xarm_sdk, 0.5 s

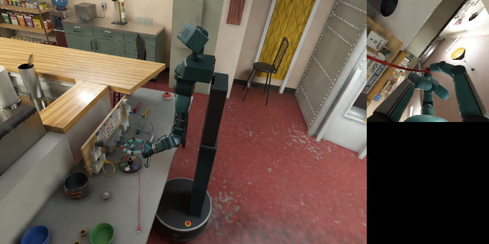R 333 319 374, 97 24 2, -7 19 98, 20, tips 0 29 103, 12 7 148, -11 7 148. Base. Camera -64 1150 1269, 9 -79 -61, -98 -18 8
arm.set_servo_cartesian([333.1, 319.4, 373.8, 88.6, 11.6, 103.4])
arm.set_gripper_position(117)
arm.move_thumb(0.0, 29.1, 103.3)
arm.move_index(11.5, 6.7, 147.6)
arm.move_middle(-11.4, 6.6, 147.8)
base.move(0.0, 0.0, 0.0)

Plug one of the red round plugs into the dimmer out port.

arm.set_servo_cartesian([381.0, 288.9, 301.1, 98.6, 15.0, 98.2])
arm.set_gripper_position(31)
arm.move_thumb(0.0, 29.0, 103.3)
arm.move_index(-1.3, -0.7, 139.4)
arm.move_middle(1.4, -0.7, 139.6)
base.move(0.1, 0.0, 0.0)
